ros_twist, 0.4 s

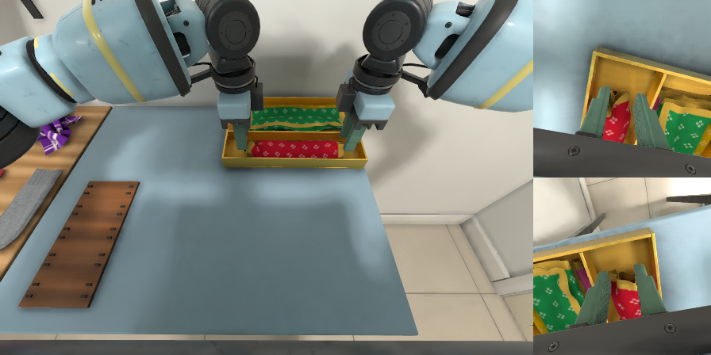R 574 -166 47, 0 1 -100, -100 0 0, 28. L 576 50 49, 1 -1 -100, 100 1 1, 28. Base. Head 0 54. Camera 242 0 372, 58 0 -81, 0 -100 0

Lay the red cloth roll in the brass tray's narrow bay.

right_twist: {linear: {x: 0.000, y: -0.014, z: 0.064}, angular: {x: 0.00, y: 0.00, z: 0.00}}
right_gripper: {position: 0.028}
left_twist: {linear: {x: 0.000, y: 0.012, z: 0.064}, angular: {x: 0.00, y: 0.00, z: 0.00}}
left_gripper: {position: 0.028}
cmd_vel: {linear: {x: 0.000, y: 0.000}, angular: {z: 0.000}}
head: {pan: 0.00, tilt: 0.00}
